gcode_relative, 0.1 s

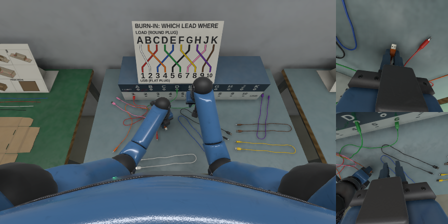R 511 -130 165, 23 0 -97, 1 -100 0, 21. L 461 24 12, -2 -1 -100, -49 87 0, 13. Base. Head 0 62. Camera 94 0 863, 47 0 -88, 0 -100 0

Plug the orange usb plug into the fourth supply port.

T1 G91 G1 X-8.5 Y-3.9 Z-0.2 A0.0 B-1.0 C0.0 S20.5
T2 G91 G1 X-4.1 Y-0.7 Z9.9 A0.0 B0.0 C0.0 S0.3
